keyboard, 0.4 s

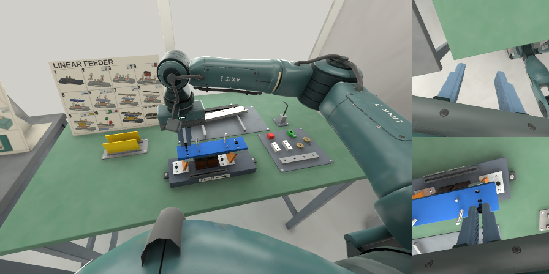R -60 337 318, 1 100 -1, -98 1 -21, 8. L -463 259 133, -1 100 1, 97 1 -25, 45. Base. Head -11 45. Camera 492, 0 71 71, 100 0 0

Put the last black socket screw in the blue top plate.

R> d1 f4 s3 x7
